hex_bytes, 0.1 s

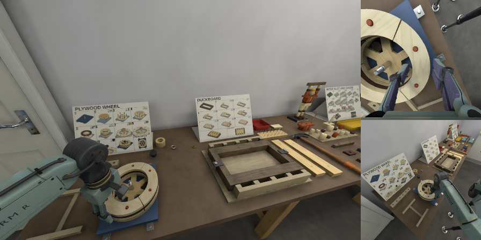R -231 462 216, -1 100 0, -30 0 -95, 55. Base. Camera 534, 0 49 87, 100 0 0

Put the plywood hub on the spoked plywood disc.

7F07A7766800800800594800800800
